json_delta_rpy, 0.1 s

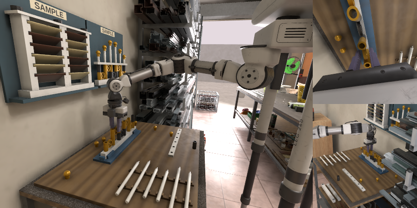R 830 33 127, 0 0 -100, -100 1 0, 26. Base. Camera 448 700 447, 24 -94 -24, -96 -26 4

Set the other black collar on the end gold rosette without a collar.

{"arm": {"position": {"x": -2.7, "y": -0.9, "z": 10.0}, "rotation": {"roll": -0.5, "pitch": 0.3, "yaw": -0.5}}}
